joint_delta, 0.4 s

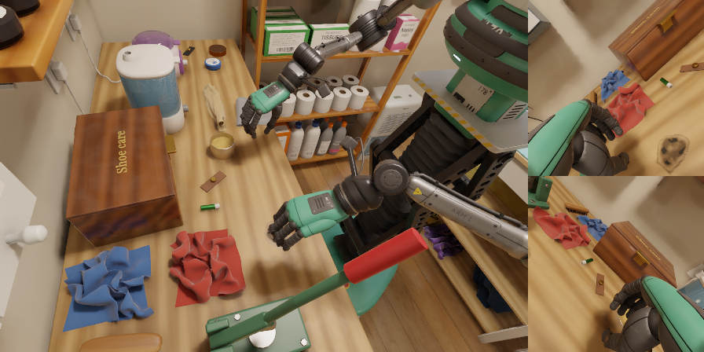R joints 4 37 -27 113 19 -55 23, 457 -166 116, 14 3 -99, 95 27 14, 30, tips 15 24 125, 21 69 125, 4 69 125, -12 70 121, -28 72 109. L joints 25 44 -51 110 12 -61 54, 479 145 125, 14 -1 -99, -99 9 -14, 25, tips 15 -27 124, 21 -67 125, 4 -67 125, -12 -68 122, -27 -70 109. Torso joints 441. Base. Camera 647 362 614, -24 -58 -78, -96 27 10

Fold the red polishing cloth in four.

R560408433480442463497501t500500499i500500500m500501500r500500500l500501500 L500512507496512512493501t500500500i500500500m500500500r500500500 B500500500
